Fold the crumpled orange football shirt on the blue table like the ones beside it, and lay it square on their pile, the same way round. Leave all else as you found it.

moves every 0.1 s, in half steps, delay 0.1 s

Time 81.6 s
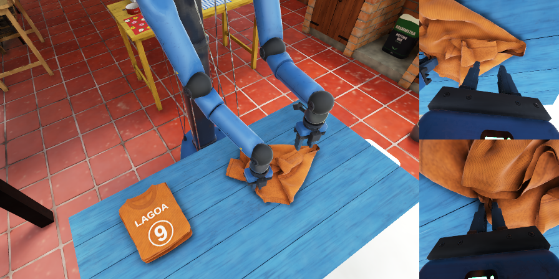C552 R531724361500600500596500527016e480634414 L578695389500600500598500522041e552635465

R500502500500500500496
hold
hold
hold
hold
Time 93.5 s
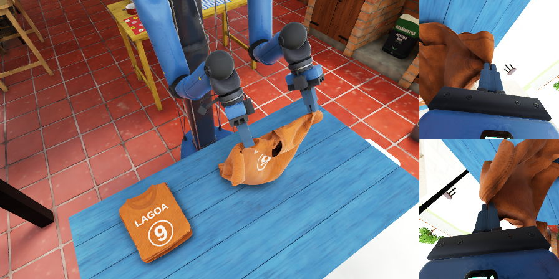C552 R519637351533580450503552586004e463644427 L572639385534579449572443460003e542642476

R498452497482488502500 L501456502492508488500
R498452497486492500500 L501456502492504488500
R498454497486496497500 L501456502492502488500
R498456497486496497500 L501458502493504490500
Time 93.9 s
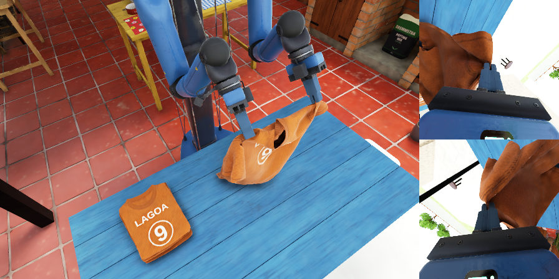C552 R518625351537572442496564577004e464643426 L573628385539572442564434460003e542642476

R498456497487494499500 L500458500492504491500
R499454498487496499500 L501456502490502490500
R499454498484496499500 L501458502492502488500
R496456498484496499500 L501458502493504490500
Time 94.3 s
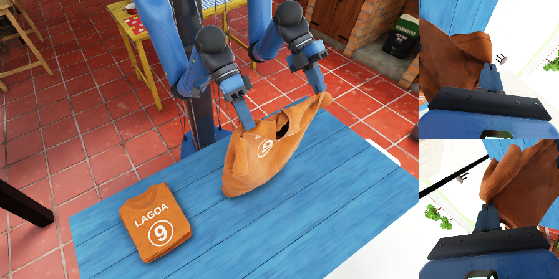C552 R518617350540567437494570571004e466642424 L573620385542566438559428463003e541641475

R496458498487496499500 L501460502493504490500
R499458498487494499500 L501460502490502490500
R499456498486494497500 L500460500490502490500
R499456498486496497500 L500460500492504488500
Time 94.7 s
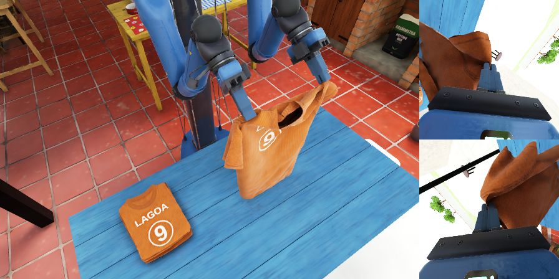C552 R518607350543559432492578563004e467641422 L573611386545559433552422466003e541641473

R499458498487496499500 L501460502493504490500
R499458498486496500500 L501460502492502491500
R499460498486496497500 L501462502490502490500
R499460498486496497500 L500462500492504488500
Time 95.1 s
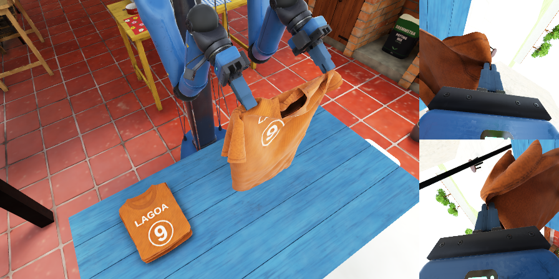C552 R517598349546552428491584554004e469640419 L573603386548551429545416470003e541640471

R499458498486494497500 L500462500493504490500
R499462498487494499500 L500466500492502491500
R500478500 L500478500
R500492500497500499500
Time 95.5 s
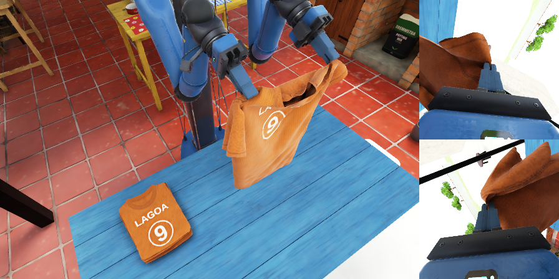C552 R517590349549544425491588546004e471638416 L573595386549544425538411474003e541639469

hold
R501500502
hold
hold
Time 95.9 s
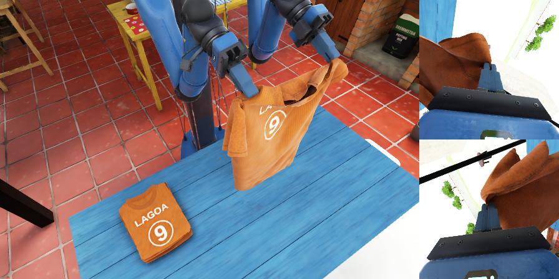C552 R517590349549544425491589546004e471638417 L573595386549544425538411474003e541639469

hold
hold
hold
hold
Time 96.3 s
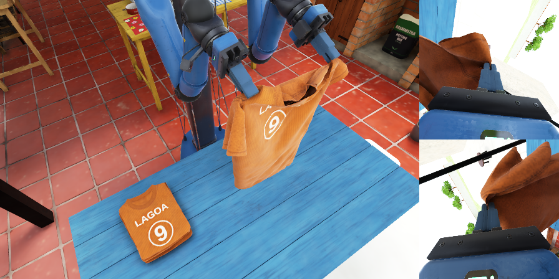C552 R517590349549544425491589546004e471638417 L573595386549544425538411474003e541639469

hold
hold
hold
hold
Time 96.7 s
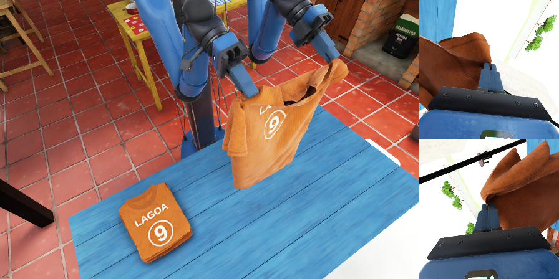C552 R517590349549544425491589546004e471638417 L573595386549544425538411474003e541639469

hold
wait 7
B496499500
B488497499
B478494499
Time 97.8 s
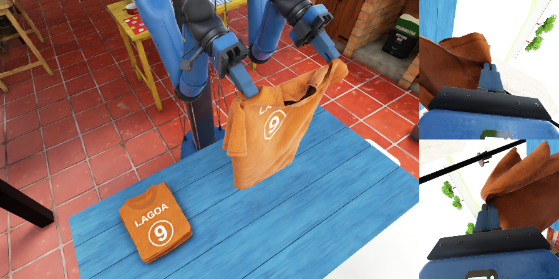C552 R517590349549544425491588546004e471638417 L573595386549544425538412474003e540639469

B469491498
B460488497
B452486497
B446484497
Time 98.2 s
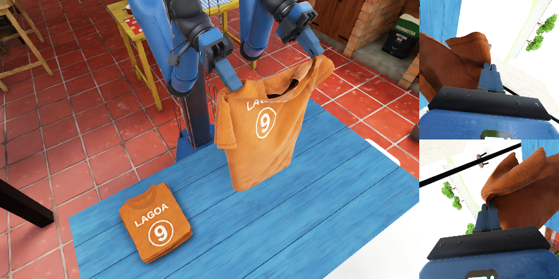C552 R507590357548544424491588546004e460638426 L563595393549544424538412473003e530639477

B442483496
B439482496
B437482496
R498498501 B437482496
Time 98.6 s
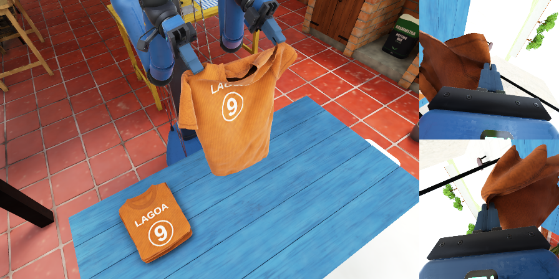C552 R484590375548544424492589546004e439638443 L541595410548544424538411473003e509639494

B439482496
B443483497
B447485497
B454487497
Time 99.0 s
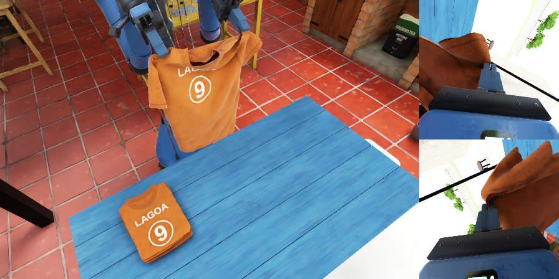C552 R461589394547544423492589546004e417638462 L518594429547543423537411473003e488639512

B462489497
B470491498
B479494499
B489497500
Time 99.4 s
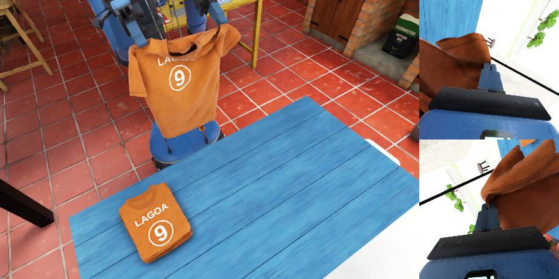C552 R445589407546544423493589546004e401638476 L502594442547543423537411473003e472639526

hold
hold
hold
hold
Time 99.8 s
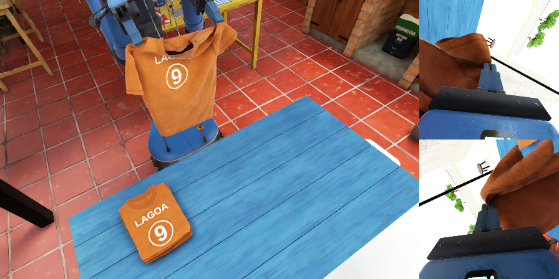C552 R444590408546544423493589546004e400638477 L501595442547544423537411472003e472639526

hold
hold
hold
hold
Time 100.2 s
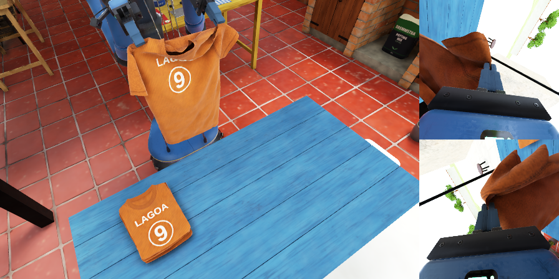C552 R444590407546544423493589546004e401638477 L502595442546544423537411472003e472639526

hold
hold
hold
hold
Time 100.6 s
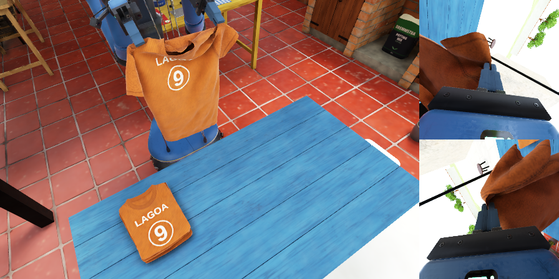C552 R444590407546544423493588546004e400638477 L502595442546544423537411472003e472639526

hold
hold
hold
hold
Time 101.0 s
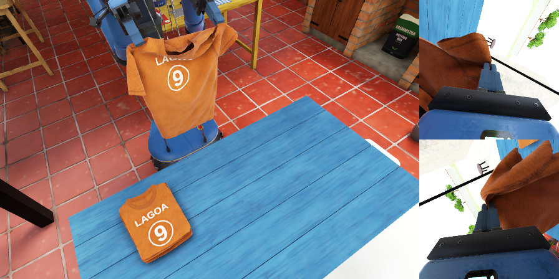C552 R444590407546544423493589546004e400638477 L501595442546544423537411472003e472639526

hold
hold
hold
hold
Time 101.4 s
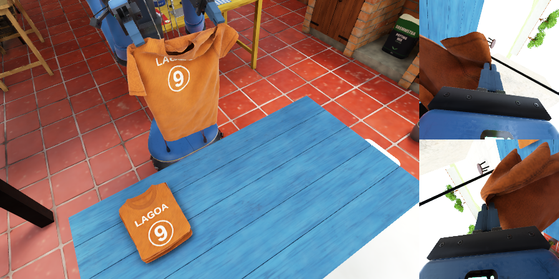C552 R444590407546544423493589546004e401638477 L502595442546544423537411472003e472639526

hold
hold
hold
hold
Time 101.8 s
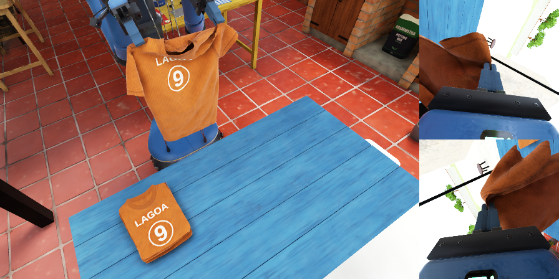C552 R444590407546544423493589546004e400638477 L501595442546544423537411472003e472639526

hold
hold
hold
hold
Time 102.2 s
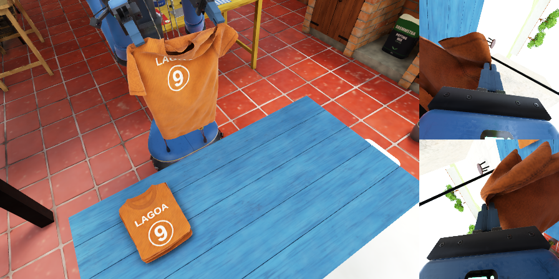C552 R444590407546544423493589546004e401638477 L502595442546544423537411472003e472639526

hold
hold
hold
hold
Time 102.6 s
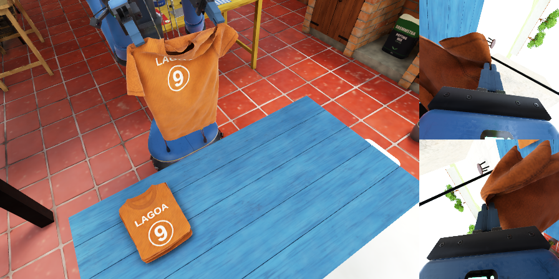C552 R444590407546544423493589546004e400638477 L502595442546544423537411472003e472639526

hold
hold
hold
hold
hold
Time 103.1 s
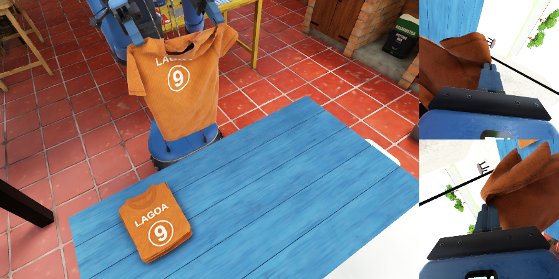C552 R444590407546544423493589546004e400638477 L502595442546544423537411472003e472639526

hold
hold
hold
hold
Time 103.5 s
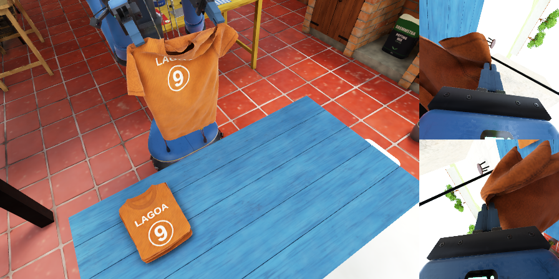C552 R444590407546544423493589546004e400638477 L502595442546544423537411472003e472639526

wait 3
R499514506501500502500 L497514507503500501500
R498530511505500504500 L497530514505500504500
R497534514508500504500 L497534517506500505500
R497534514508500504500 L499534516508500504500
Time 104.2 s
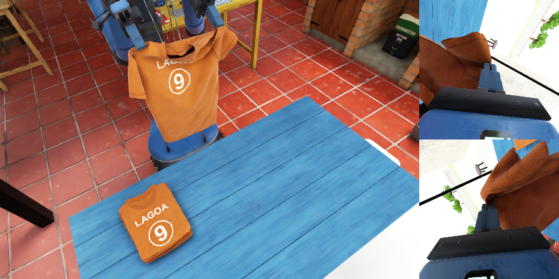C552 R444594409546547424491587548004e399640479 L501599444546546424539413470003e472640529

R497536514506500505500 L500536514507500503500
R499538513505500504500 L500538514507500503500
R501538512507500503500 L500536514508500504500
R500538510508500504500 L499538513508500504500
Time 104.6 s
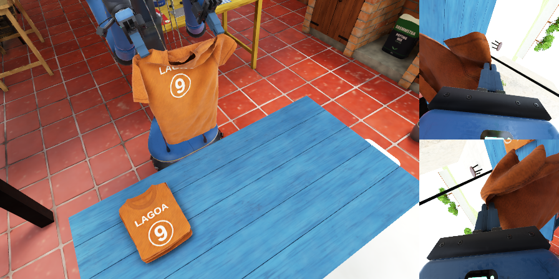C552 R444603412544552427488584553004e395643486 L501608447544553427542416465003e472643536

R500538510508500504500 L501540512508500504500
R502538511506500505500 L503540512507500503500
R502540511506500505500 L503538512507500503500
R502542511507500503500 L502540511508500504500
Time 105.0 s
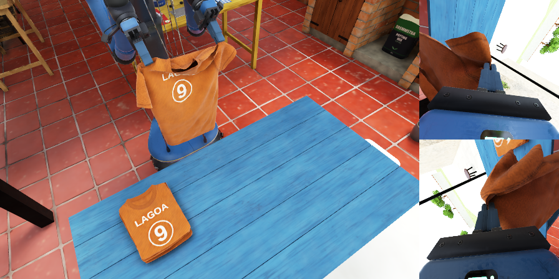C552 R444612414542558430485580558004e393644491 L501617450542558430544419460003e472645542

R504540509507500503500 L504540509508500504500
R505540507506500505500 L506542508505500504500
R506542505506500505500 L507542507505502504500
R507544507507500503500 L507544507508502504500
